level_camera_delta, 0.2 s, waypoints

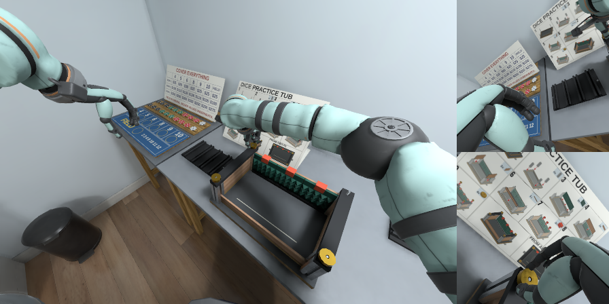R 78 369 445, 0 100 0, 73 0 68, 10, tips 13 26 103, 16 59 106, 5 37 53. L -254 196 314, 0 100 0, -20 0 -98, 40, tips 13 -13 105, 20 -65 106, 6 -66 106. Base. Camera 517, -2 67 74, 100 3 0

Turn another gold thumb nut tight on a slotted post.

R502499498499501500490t504527487i503465483m500499501 L502499498500500500501t500500500i500500500 B500500500
